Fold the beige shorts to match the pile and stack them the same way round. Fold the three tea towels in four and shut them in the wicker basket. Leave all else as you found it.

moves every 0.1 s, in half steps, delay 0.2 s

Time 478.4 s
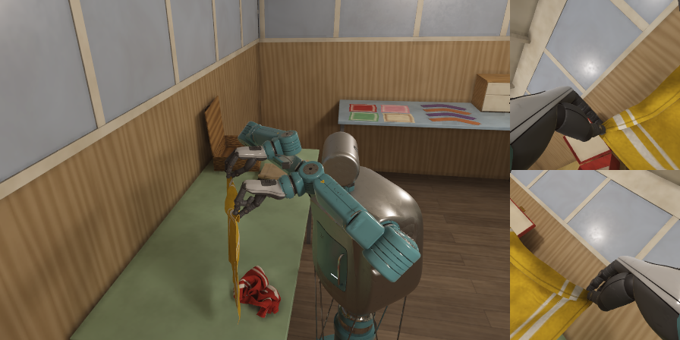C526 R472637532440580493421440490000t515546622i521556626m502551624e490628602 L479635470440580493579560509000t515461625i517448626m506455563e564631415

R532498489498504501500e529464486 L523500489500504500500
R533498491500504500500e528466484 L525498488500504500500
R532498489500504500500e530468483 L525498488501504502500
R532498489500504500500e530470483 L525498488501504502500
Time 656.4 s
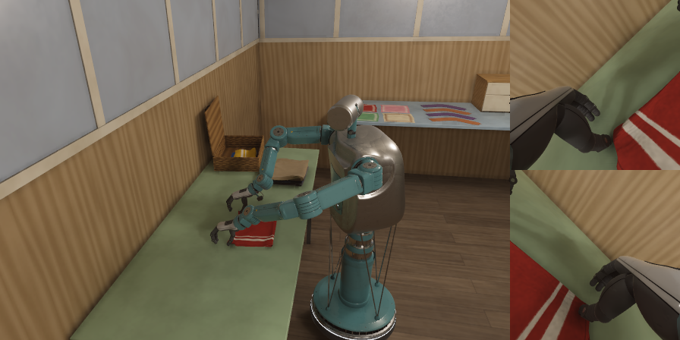C526 R463754668476597504404476514040t516519625i521574626m504575625e523675720 L451754601477597505595524480041t515481625i521426625m504425625e539683555

hold
Lt500501499
R500504500500498500500t500502500i500498500m500499500 L499500498
R500498500499498498500t501508499i500494499m500497499 L499494498501500497500t501501500
R501490502500500496500t501503500i500497500m500499500 L500484500500500496500t501501500
R503480501499500494500t501500500i500501500m500499500 L501474502497502495500t502499501
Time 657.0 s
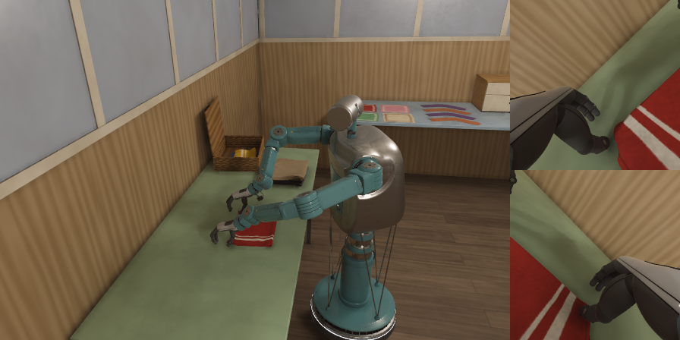C526 R463754668476597503404476513039t514520624i521574626m504574625e523675721 L451754600477597505595523480042t513482624i521426625m504425625e539683555

R506480499497500490500i500502500 L508474507498502492500
R513486498498498486500t500498500i500502500 L516482515498500487500
R517494498498496483500 L520490519497498484500t501499500
R519500498498496483500 L521494521497498484500
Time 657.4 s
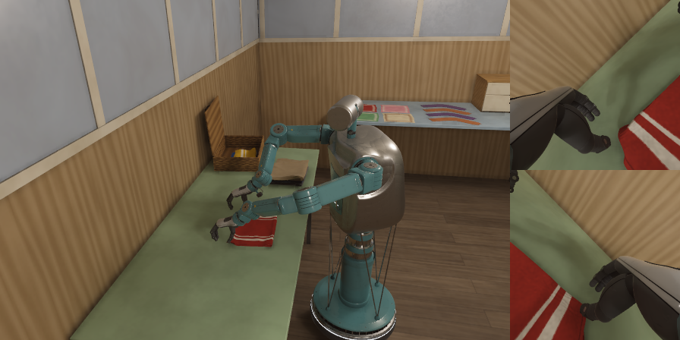C526 R465751668482598502403482513036t515521624i521572625m504573625e523672722 L452749601482598504596518479041t514482625i521426625m504425625e538677556

R517504498498496486500 L521500521497498484500
R514508498498496486500 L518508518496498487500
R511512499498498487500 L514518515497500490500
R504518500 L507526510498500492500
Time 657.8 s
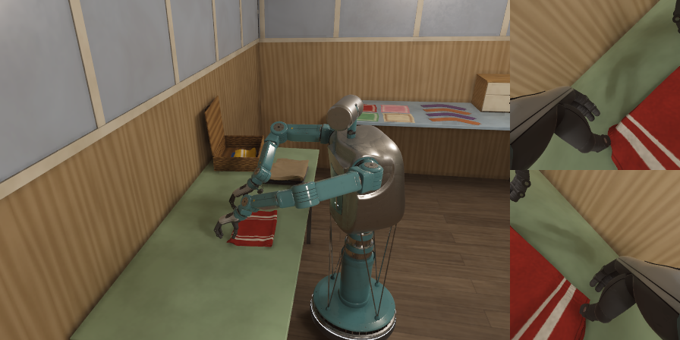C526 R469751667494600501401494511037t515521624i521573625m504573625e523670724 L457749605494600502598506480041t515481625i521426625m504425625e536673558

R500520500500500496500e498506492 L503528505
R500518500 L499522503499500498500
R500510500499500498500 L498514501499500498500
R500506500
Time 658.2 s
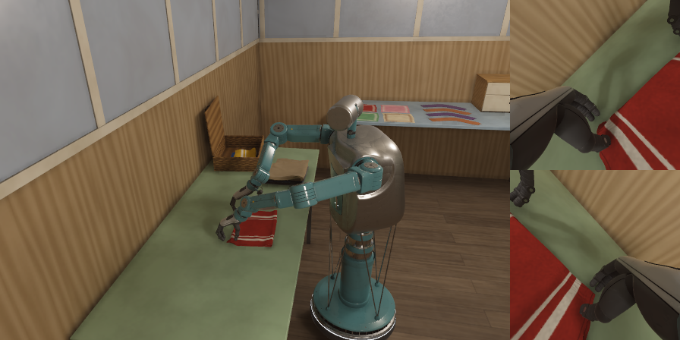C526 R470754667499600500401499510037t515521624i521573625m504573625e523672724 L458754607499600500598501480041t515481625i521426625m504425625e535675561

hold
hold
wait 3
L501500502
hold
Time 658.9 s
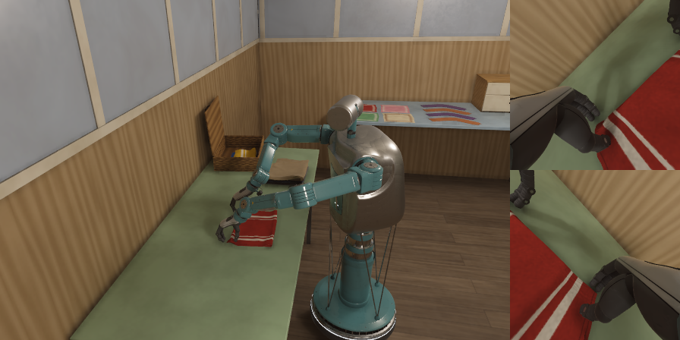C526 R470755667500600500401500510037t515521624i521573625m504573625e523672723 L458755607499600500598501480041t515481625i521426625m504425625e535676562

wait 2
R498500501
R496500502
R494500501
R494500501
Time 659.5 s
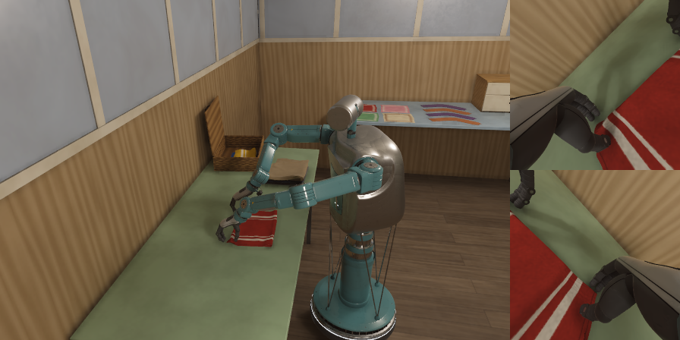C526 R470755667500600500401500510037t515521624i521573625m504573625e523672723 L458755608499600500598501480041t515481625i521426625m504425625e535676562

hold
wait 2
R500502500
R500506500 L500504500
R500508500 L500508500
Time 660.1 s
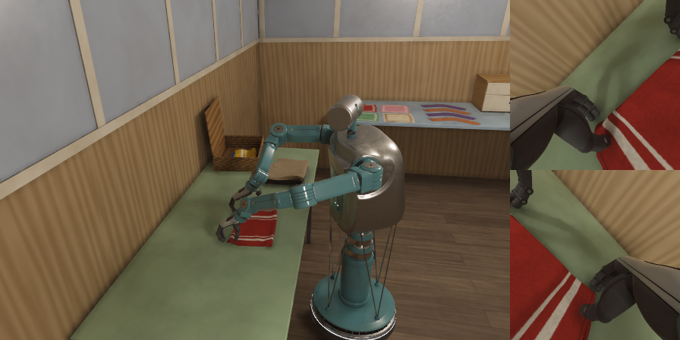C526 R469755668500600500401500510037t515521624i521573625m504573625e523672723 L458755608499600500598501480041t515481625i521426625m504425625e535676562

R500510500 L500508500
L500510500
R500510500
L500510500
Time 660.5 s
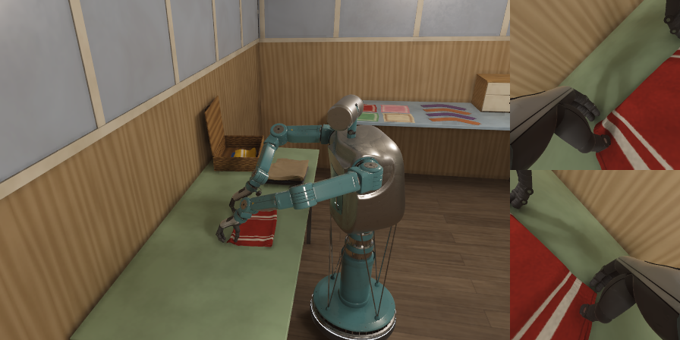C526 R469756667500600500401500510037t515521624i521573625m504573625e523673723 L458756608499600500598501480040t515481624i521426625m504425625e535677563

Rt501500501
Lt501500500
hold
hold
Lt502500500
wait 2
Rt501506500i500495500m500495500 Lt501496500i500504500m500505500
